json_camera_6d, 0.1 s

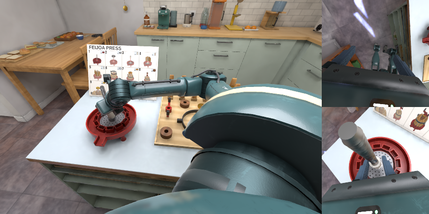R -220 10 583, -47 26 84, 70 -48 54, 38. L -438 134 105, 0 75 66, 65 -50 58, 110. Base. Head -50 41. Camera 511, 0 -75 -66
{"right": {"position": [-0.220, 0.010, 0.583], "rotation": [-0.541, -0.840, -0.042, 0.696, -0.475, 0.539], "gripper": 0.038}, "left": {"position": [-0.438, 0.134, 0.105], "rotation": [-0.764, -0.424, 0.486, 0.645, -0.502, 0.576], "gripper": 0.110}, "base": [0.000, 0.000, 0.000], "head": [-0.869, 0.717]}

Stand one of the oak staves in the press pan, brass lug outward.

{"right": {"position": [-0.208, 0.003, 0.561], "rotation": [-0.541, -0.840, -0.043, 0.696, -0.475, 0.539], "gripper": 0.036}, "left": {"position": [-0.438, 0.134, 0.104], "rotation": [-0.764, -0.424, 0.486, 0.645, -0.502, 0.576], "gripper": 0.110}, "base": [0.000, 0.000, 0.000], "head": [-0.867, 0.717]}
